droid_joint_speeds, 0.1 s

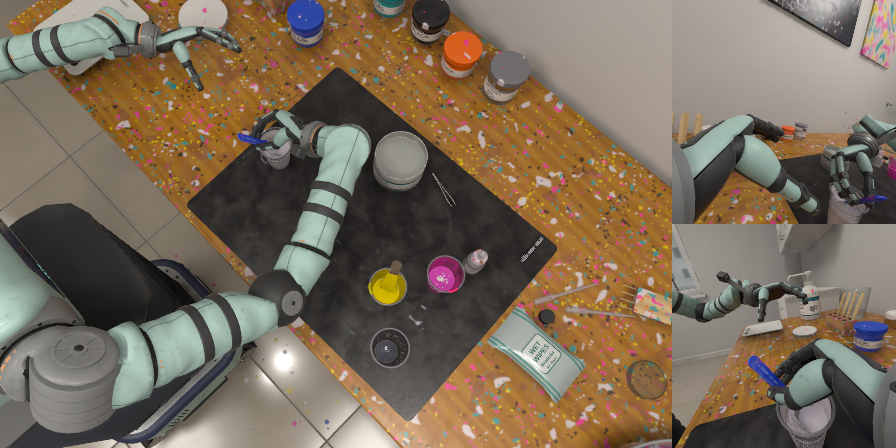R joints 61 26 -31 58 139 -101 14, 518 -35 868, -70 41 -58, 49 87 4, 11, tips 13 27 104, 18 51 105, 4 51 105. L joints 33 46 -24 109 75 -32 54, 549 100 936, 10 -89 -45, -96 3 -27, 81, tips 13 10 103, 18 -89 104, 3 -89 105. Torso joints 201. Camera 305 -476 1808, 21 22 -95, 72 -70 -1

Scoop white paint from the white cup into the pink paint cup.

[-0.07, 0.08, -0.03, 0.38, -0.33, 0.21, 0.00, 1.00, 0.000, 0.000, 0.000, 0.000, 0.000, 0.000, 0.000, 0.000, 0.000, 0.00, 0.00, 0.00, 0.00, 0.00, 0.00, 0.00, 0.00, 0.000, 0.000, 0.000, 0.000, 0.000, 0.000, 0.000, 0.000, 0.000, 0.000]
